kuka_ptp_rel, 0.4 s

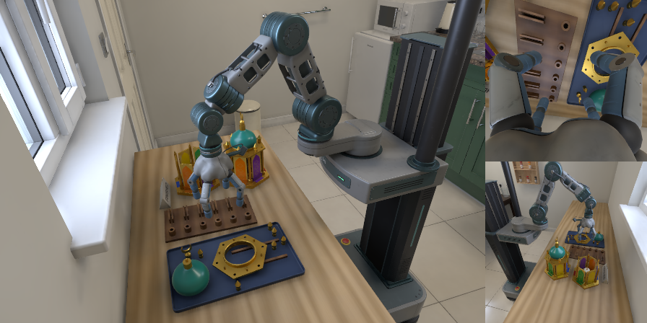R joints 0 -9 18 116 0 46 -46, 569 58 138, 0 0 -100, 57 82 0, 117, tips 0 -69 158, 68 0 158, 0 68 158, -68 0 158. Torso joints 583. Base. Camera 664 800 730, -20 -82 -54, -96 28 -7

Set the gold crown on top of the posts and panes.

PTP_REL {A1 -5.94, A2 -5.19, A3 5.23, A4 -0.56, A5 0.06, A6 -4.52, A7 -3.90}
GRIP(117.5)
